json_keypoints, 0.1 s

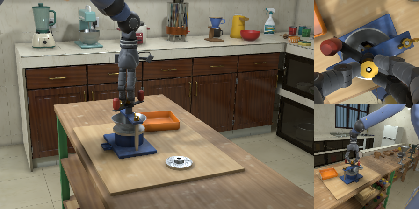R 717 -42 199, 0 1 -100, -53 -85 -1, 17, tips 0 -20 175, 15 20 177, -15 20 177. Base. Camera 207 -1338 616, 41 86 -30, 90 -43 2
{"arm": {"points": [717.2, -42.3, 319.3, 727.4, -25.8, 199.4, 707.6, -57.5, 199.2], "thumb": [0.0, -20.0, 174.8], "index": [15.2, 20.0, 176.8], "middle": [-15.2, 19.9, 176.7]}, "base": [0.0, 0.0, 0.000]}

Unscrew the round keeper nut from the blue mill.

{"arm": {"points": [716.4, -41.3, 320.1, 717.9, -29.2, 200.2, 714.6, -51.5, 200.0], "thumb": [0.0, -1.8, 167.5], "index": [15.2, 6.8, 172.1], "middle": [-15.2, 7.2, 172.3]}}
